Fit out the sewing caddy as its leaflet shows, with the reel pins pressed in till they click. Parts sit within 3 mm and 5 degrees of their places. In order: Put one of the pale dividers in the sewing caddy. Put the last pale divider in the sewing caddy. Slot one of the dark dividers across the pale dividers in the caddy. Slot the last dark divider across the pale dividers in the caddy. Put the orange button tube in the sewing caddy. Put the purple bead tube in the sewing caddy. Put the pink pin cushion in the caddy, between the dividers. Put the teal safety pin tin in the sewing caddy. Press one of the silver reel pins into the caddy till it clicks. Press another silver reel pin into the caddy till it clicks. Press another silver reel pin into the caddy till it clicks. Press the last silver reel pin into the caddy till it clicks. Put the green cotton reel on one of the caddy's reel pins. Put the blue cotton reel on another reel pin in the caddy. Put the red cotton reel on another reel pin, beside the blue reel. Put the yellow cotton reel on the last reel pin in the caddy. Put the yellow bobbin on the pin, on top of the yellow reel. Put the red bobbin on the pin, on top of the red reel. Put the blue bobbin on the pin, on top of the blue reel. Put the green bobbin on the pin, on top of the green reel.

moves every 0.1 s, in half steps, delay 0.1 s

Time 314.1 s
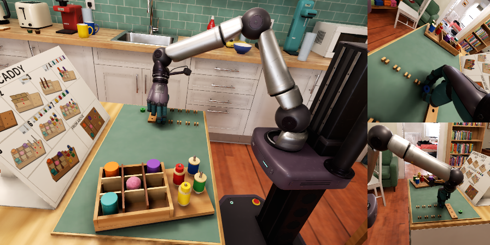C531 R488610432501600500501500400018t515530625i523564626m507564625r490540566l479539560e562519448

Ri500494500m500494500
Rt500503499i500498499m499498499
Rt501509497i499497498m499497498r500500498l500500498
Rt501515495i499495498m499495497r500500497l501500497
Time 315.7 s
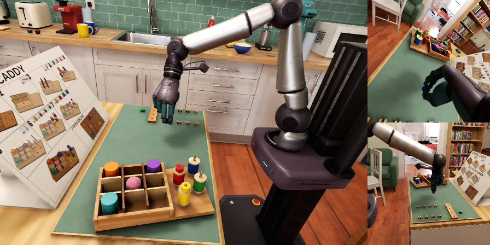C531 R497596409500600500475500403013t515533624i524561625m506561625r490542557l478541552e578507435

R548464376499534502500
R548462376499534502500
R550462377500534500500
R550462377500534500500
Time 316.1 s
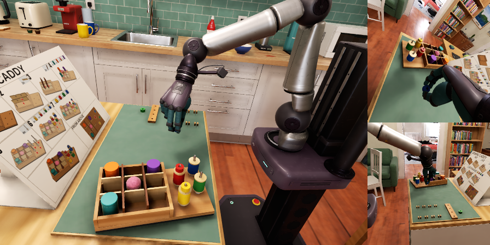C531 R504590388500600500457500410013t515533624i524561625m506561625r490542556l478542551e591502424

R549464379500534500500
R545468386499532502500
R542476396497530501500
R533494418497524501500
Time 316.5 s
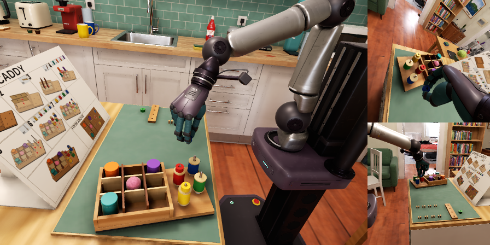C531 R512585369500600501441501419013t515533624i524561625m506561625r490542556l478542551e603501419

R524512442497518501500
R514516469
R508510486500506500500
R504502497500502500500
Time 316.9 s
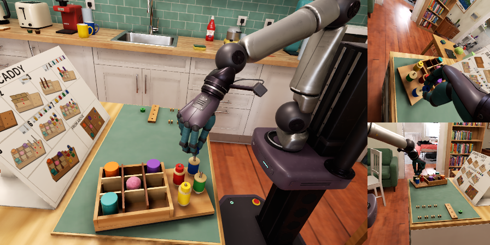C531 R516586359500600500433500425013t515533624i524561625m506561625r490542556l478542551e605501418

R502500501
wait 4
R500500504
hold
hold
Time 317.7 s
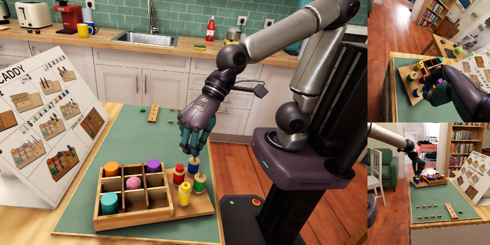C531 R516586359500600500433500426013t515533624i524561625m506561625r490542556l478542551e605501418

hold
R501504503
R503508504
R503512504
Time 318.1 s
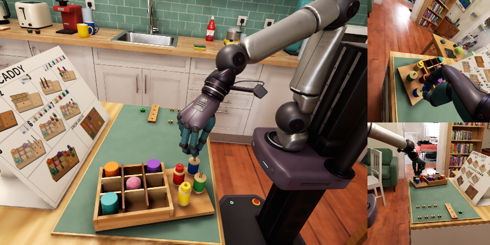C531 R516586359500600500433500426013t515533624i524561625m506561625r490542556l478542551e605501418

R501514503
R502512501
R502512501
hold
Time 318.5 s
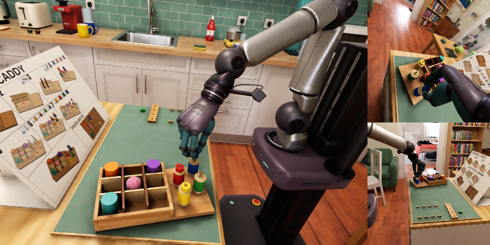C531 R516589359500600500433500426013t515533624i524561625m506561625r490542556l478542551e604501418

hold
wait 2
R501506503
R501512503
R501516503
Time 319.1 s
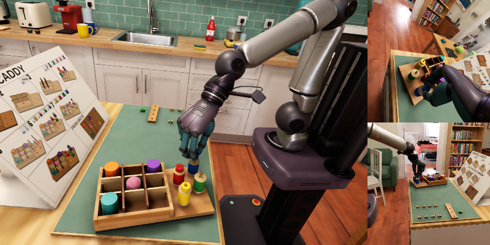C531 R516590359500600500433500426013t515533624i524561625m506561625r490542556l478542551e603501418

R499516502
hold
hold
hold
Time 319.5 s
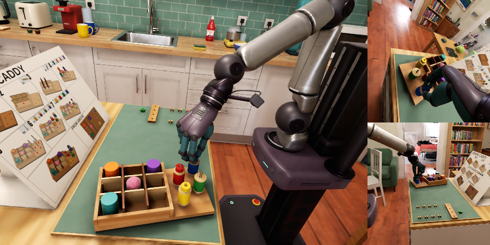C531 R515592359500600500433500426013t515533624i524561625m506561625r490542556l478542551e601501418

Rm500493497r500501499
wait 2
Rt501507498i499496499m500496498
Rt500501500i500500501m499500500r500499500
Rt500498500i500502500m500502500
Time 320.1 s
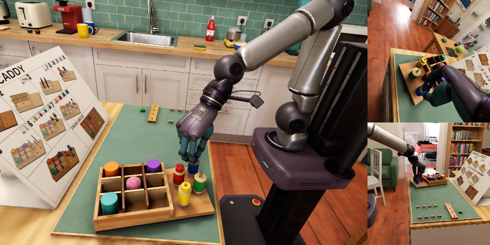C531 R515593359500600500433500426013t515532624i524561625m507561625r490543556l478542551e601501418

Rt500496500i500504500m500504500
Rt500494500i500507499m500507500r500499502l500499501
Rt500494500m500507500r500499504l501498505
Rt500497500m500504500r500499507l500499504
Rl500499503
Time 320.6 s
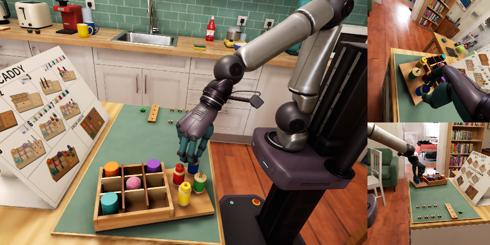C531 R515593359500600500433500426026t515526624i524567625m507568625r490541558l478540552e601501418

R501490503l500500502
R501474503r500500502
R499454506r500500502l501500502
R494436515r500500502
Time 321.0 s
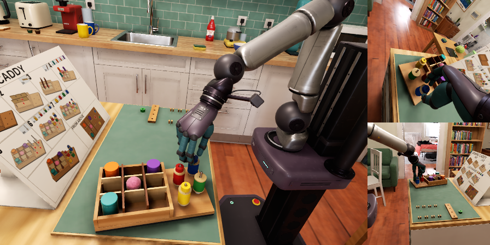C531 R515591359500600500433500426028t515525624i524569625m507569625r490540563l478540556e602501418

R485436537r500500502l500500502
R467448566l500500502
R453472593
R443494610
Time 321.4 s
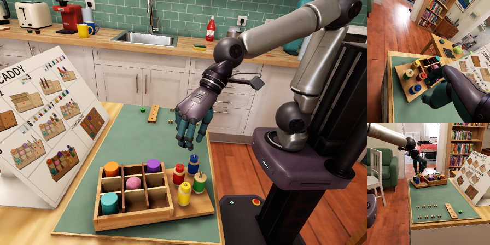C531 R513582364500600500433500426028t515525624i524569625m507569625r490540566l478540558e606501418

R439512619
R438524621
R438530621
R438534621
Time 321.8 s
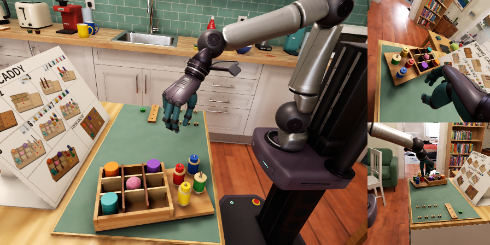C531 R503582382500600500433500426028t515525624i524569625m507569625r490540566l478540559e601501419

R439536619
R439534619
R439534619
R439534619
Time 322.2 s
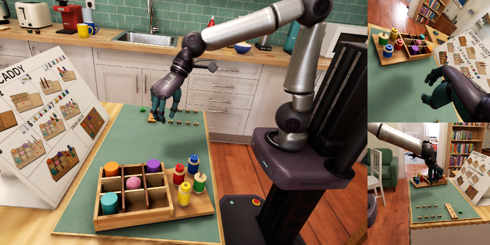C531 R493588401500600500433500426028t515525624i524569625m507569625r490540566l478540559e590503424

R440534620500498500500
R439534619e430534563
R440534620
R439534619
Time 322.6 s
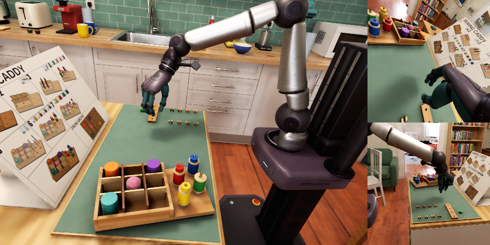C531 R483594420500600500433500425028t515525624i524569625m507569625r490540566l478540559e578507433

R441532616
R443532610
R451528596
R461524581
